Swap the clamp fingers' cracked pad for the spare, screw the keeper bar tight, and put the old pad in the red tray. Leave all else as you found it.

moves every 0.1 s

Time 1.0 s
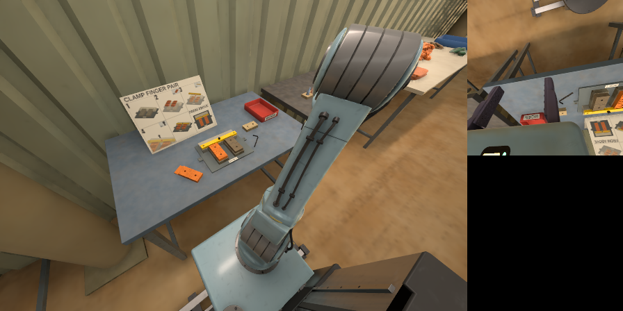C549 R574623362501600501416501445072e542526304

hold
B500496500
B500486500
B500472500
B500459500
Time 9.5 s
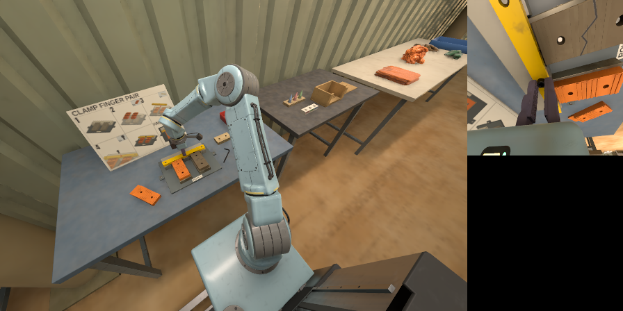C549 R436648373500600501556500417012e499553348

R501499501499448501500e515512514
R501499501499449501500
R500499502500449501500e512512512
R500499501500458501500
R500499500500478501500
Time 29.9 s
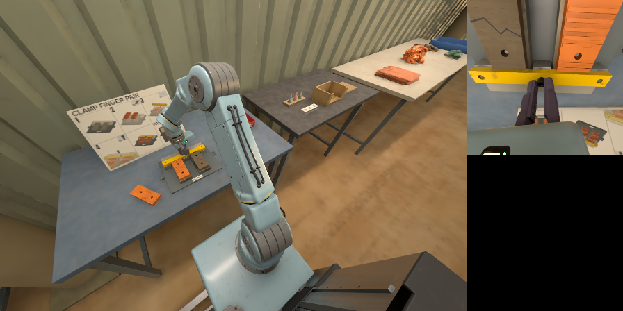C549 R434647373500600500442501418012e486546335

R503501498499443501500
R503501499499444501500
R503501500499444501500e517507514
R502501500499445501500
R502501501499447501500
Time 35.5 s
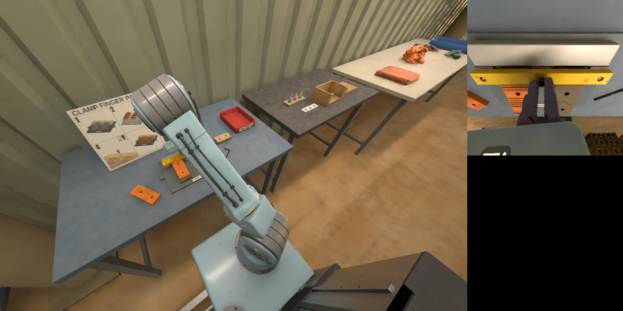C549 R435647375500600500562500578011e462548316

R499501501500445500500
R499501501499444500500e518497516
R498501500499443500500
R498501500499443500500
R498501499499444500500
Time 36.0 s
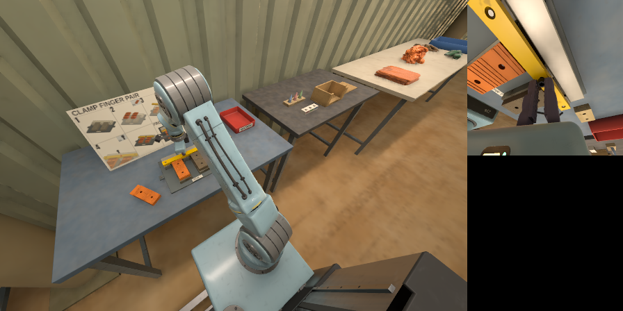C549 R434647375500600500462500592011e471546323

R498501499499444500500
R499501498500444500500
R499501498500444500500
R499501497499443500500
R500501497499444500500
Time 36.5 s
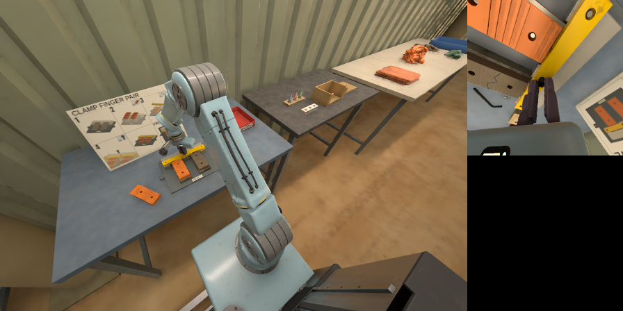C549 R433647374500600500401500512011e478545329

R500501497499444500500e516502514
R500501497499444501500
R501501497499444501500
R501501497500444501500
R502501498500444501500
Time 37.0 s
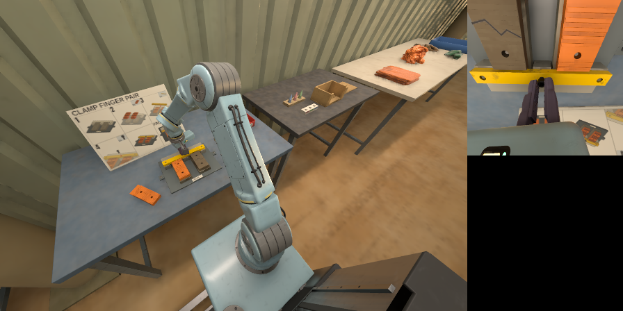C549 R434647373500600500441500419011e486546336

R502501498499443500500
R502500498499444500500
R502499499499445501500
R502498499499444501500
R502499500500449501500
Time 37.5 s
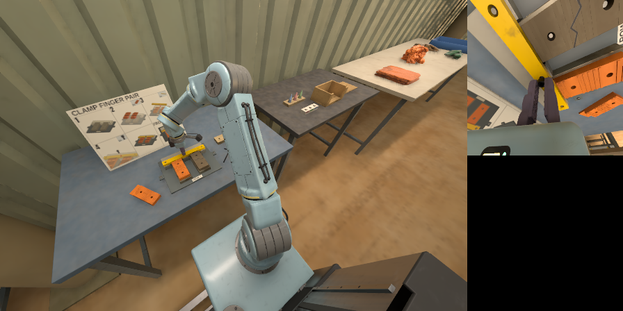C549 R435646373500600500540500409011e493549342

R501499499500469501500
R500500499499490500500
R500500499
R500500500500500500500
hold
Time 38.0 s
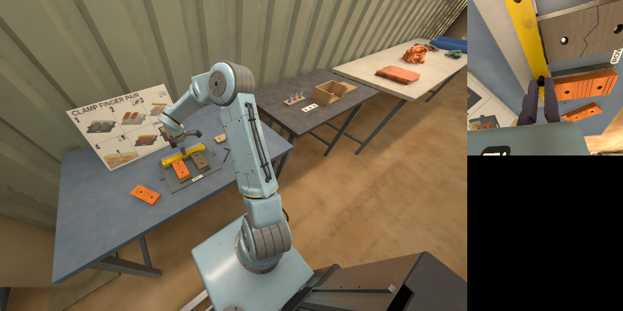C549 R435646373500600500556500417011e495549343

R501500499500500500523
hold
hold
hold
hold
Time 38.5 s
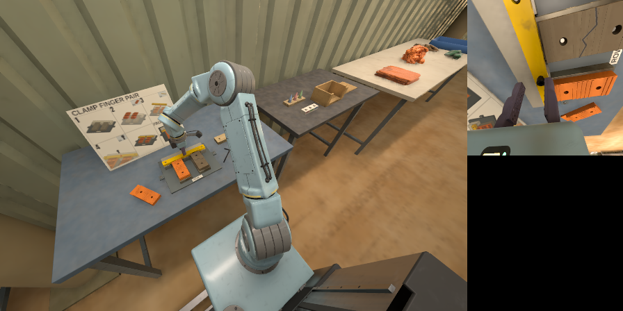C549 R436646372500600500556500417034e496549343

hold
hold
R502504497
R505507494
R503511496
R500512500
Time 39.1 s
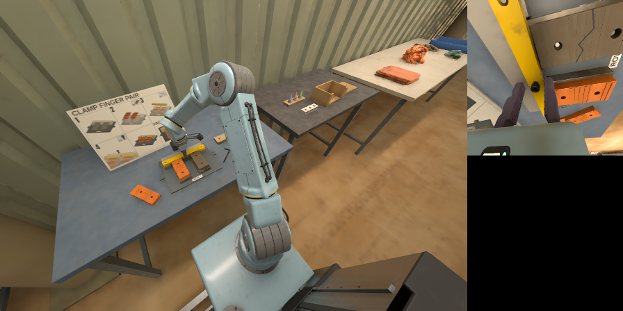C549 R437650371500600500556500417034e495549343

R499509502
hold
hold
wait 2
R500500500500500500466
hold
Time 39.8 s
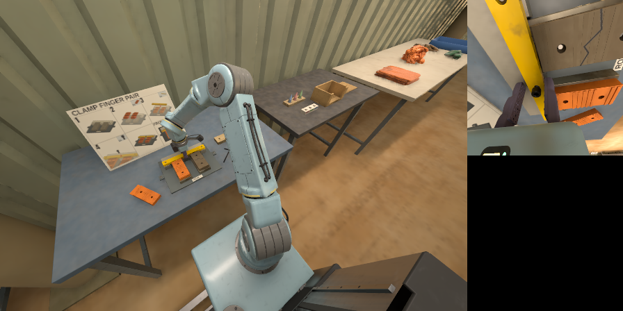C549 R437651371500600500556500417033e495551344

hold
hold
hold
hold
R500499500
R499497500
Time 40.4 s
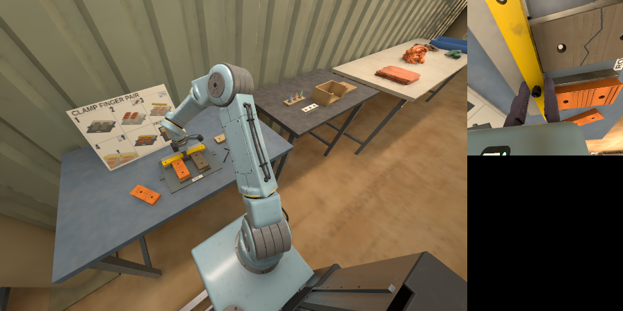C549 R437651371500600500556500417024e495551344

R499494500e503499501
R499491500
R500491500
R500493500500501500500
hold
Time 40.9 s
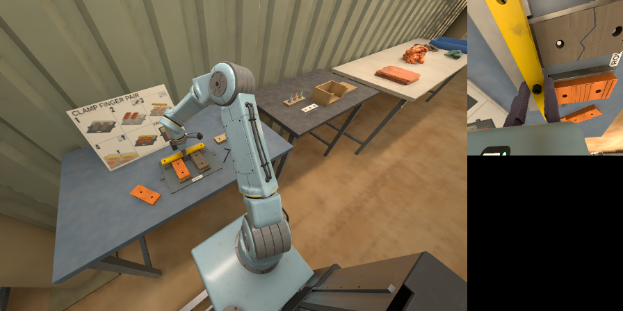C549 R436648371500600500555500417024e496550344

hold
hold
R498494503
R495490507
R491493513
R488500517
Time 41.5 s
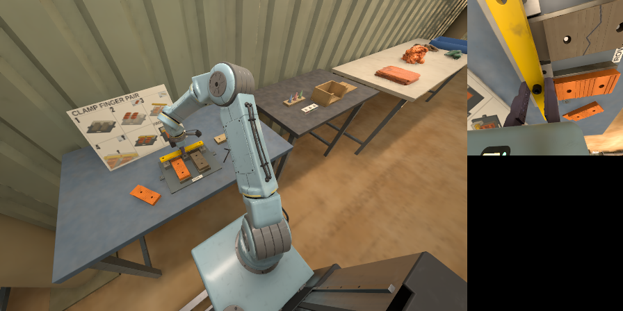C549 R434646375500600500555500417024e495551345

R491509514
R496514507
R499512502
R500508501
R500503499
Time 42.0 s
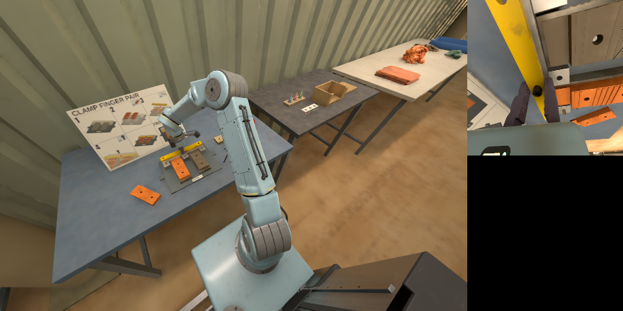C549 R432652379500600500555500417024e492556348

hold
hold
R500501500500500500537
hold
hold
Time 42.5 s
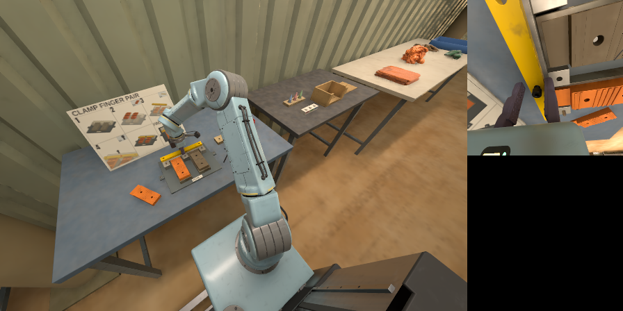C549 R432652379500600500555500417040e492556349

hold
hold
hold
R500500499
R501493498
R502483497500503500500
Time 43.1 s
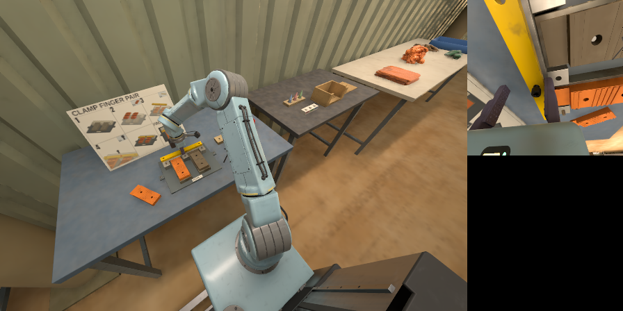C549 R432651378500600500555500417061e492555348

R502477498500516500500
R502476498500530500500
R506481494500538500500
R511488489500540499500
R516493485500541499500
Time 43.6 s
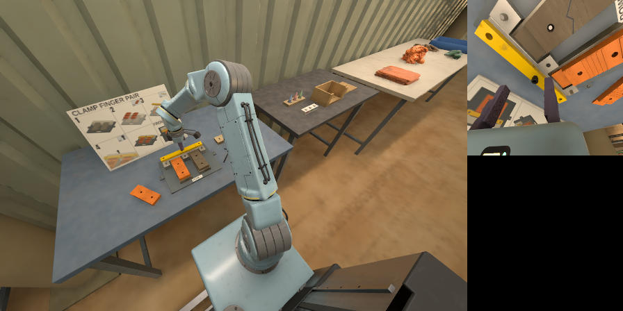C549 R435641375500600500505500400061e493546339

R517496483500542500500e506483480
R518496482500542500500e506484480
R518498483500541499500e503484479
R518502482500540499500e500486480
R517509483500538499500e499491485
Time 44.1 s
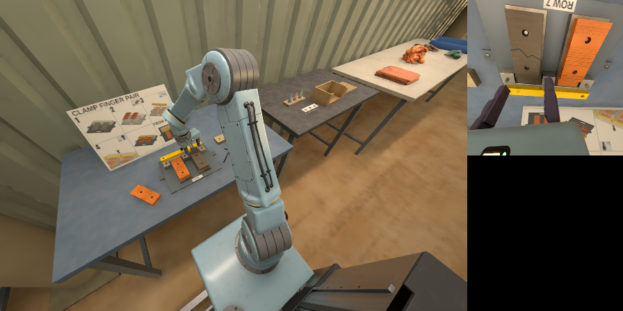C549 R445640365500600500433500426061e495538328

R511520489500525499500
R505529496500511500500
R503528500500504500500
R504520501
R503510501
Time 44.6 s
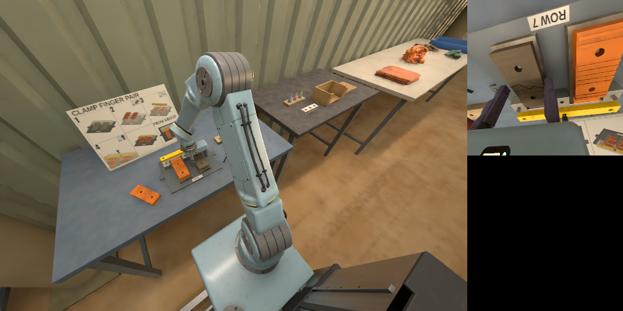C549 R448652363500600500417500445061e491540330

R501504501
hold
hold
hold
hold
R500499500500500500460
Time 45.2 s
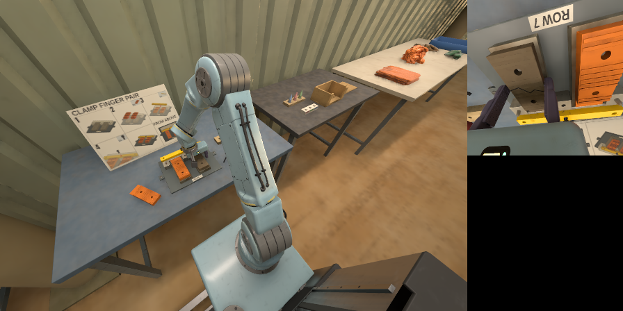C549 R449653363500600500417500445061e491541331

R500499500500500500460
R500500500500500500460
R500500500500500500460
R500500500500500500490
R500500500500500500490
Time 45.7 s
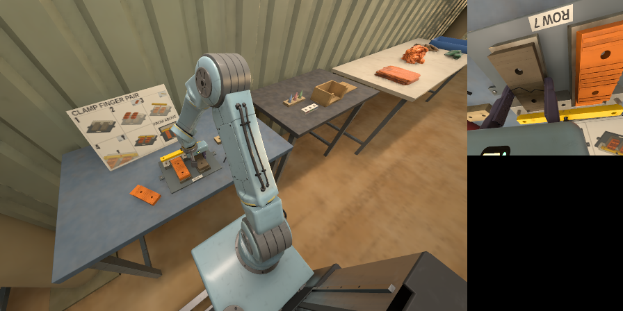C549 R449652363500600500417500445049e491541331

R500496500500500500490
R500489500
R503479505
R508472514
R516476527
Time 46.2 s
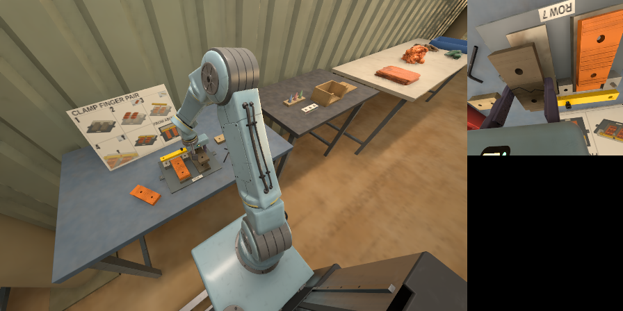C549 R451643367500600500417500445049e495538328

R523489538500499500500
R528499546
R528502547
R528502547500500500500
R528502547
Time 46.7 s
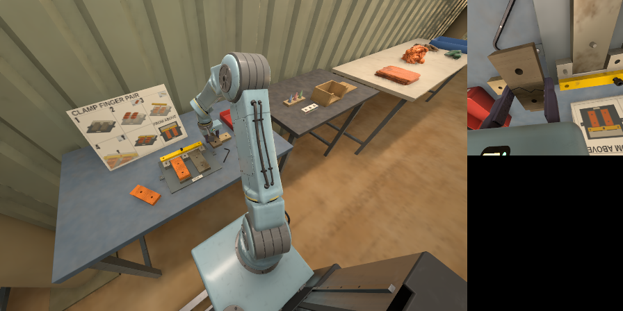C549 R466642392500600500417500444049e503542338

R529502547
R529502547
R528502547500499500500
R528502547
R528502546e515526525
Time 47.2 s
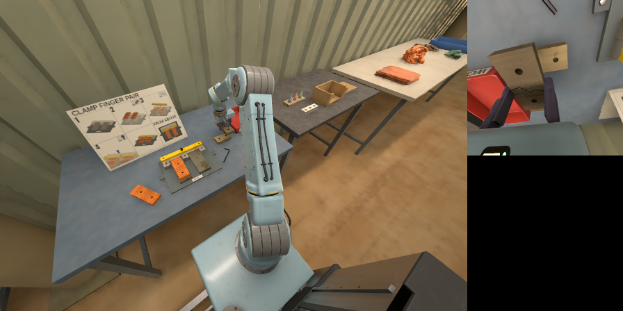C549 R481643418500600499418500443049e510554351

R528502547
R528502547
R527502546
R522501535
R511501517
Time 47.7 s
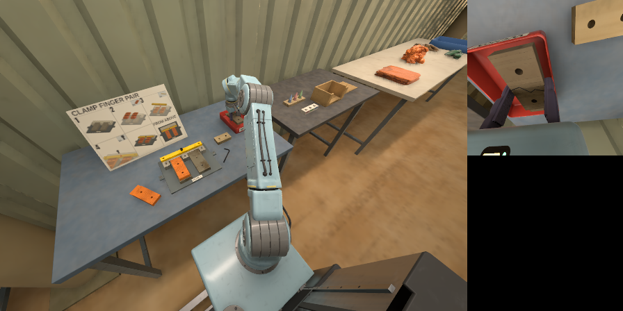C550 R494644439500600499418500443049e515571364

R502499504501499500500
R499499500
hold
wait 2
R499499500
hold
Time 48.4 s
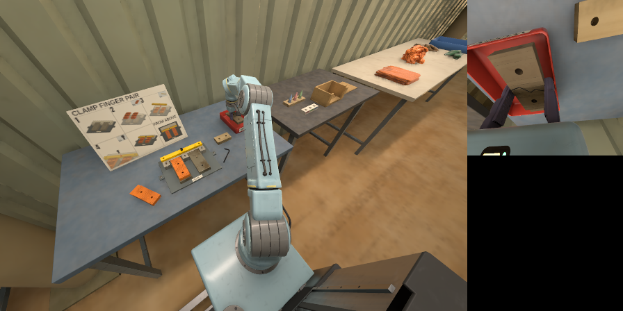C549 R495644440500600500418500443049e515572364

hold
hold
R510505510500501500500
R520513519500502500500
R517528515
R506536505
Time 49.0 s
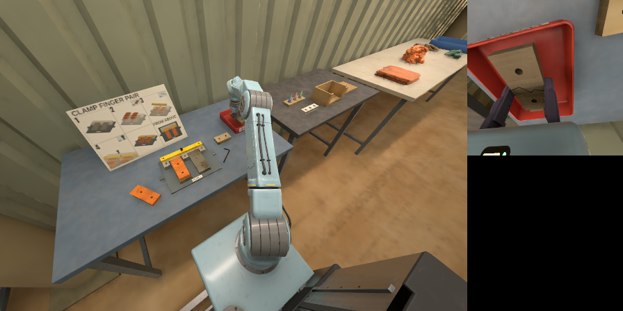C550 R500650445500600499417500444049e516580368

R500530500
R500519500
R500508500
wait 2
R500500500
hold
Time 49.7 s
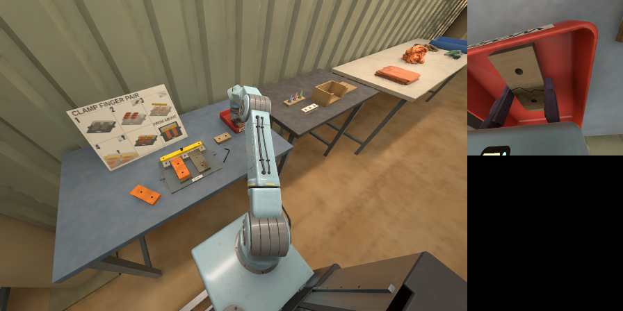C549 R500658446500600500417500444049e517583370

hold
hold
R500500501500500500512
hold
R500500500
hold
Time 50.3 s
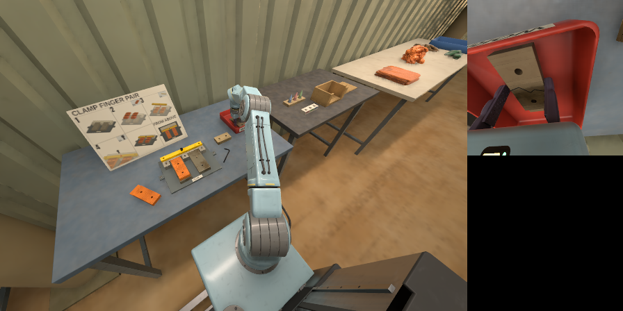C549 R500659446500600500417500444061e517584370

R499497499
R497490498
R496481497
R498472498
R499468493500499500500
